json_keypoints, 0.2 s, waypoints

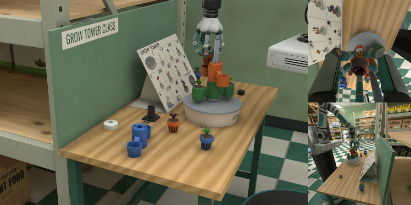R 456 129 265, 0 0 -100, -85 53 0, 45, tips 0 -29 146, 29 -9 146, 18 25 146, -18 25 146, -29 -9 146. Base. Camera -341 1500 655, 58 -73 -37, -78 -62 2
{"arm": {"points": [455.1, 128.7, 385.0, 483.0, 111.6, 265.1, 428.1, 146.1, 264.9], "thumb": [0.0, -29.5, 146.1], "index": [28.6, -9.3, 145.7], "middle": [18.1, 25.1, 146.0], "ring": [-18.2, 24.8, 145.8], "little": [-28.5, -9.3, 145.5]}, "base": [0.0, 0.0, 0.000]}

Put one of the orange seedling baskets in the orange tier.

{"arm": {"points": [453.8, 128.6, 370.2, 475.4, 115.5, 250.3, 433.1, 142.2, 250.2], "thumb": [0.0, -14.3, 139.3], "index": [7.4, -2.7, 135.1], "middle": [4.6, 5.5, 135.4], "ring": [-5.3, 7.2, 135.9], "little": [-8.1, -2.6, 135.3]}}
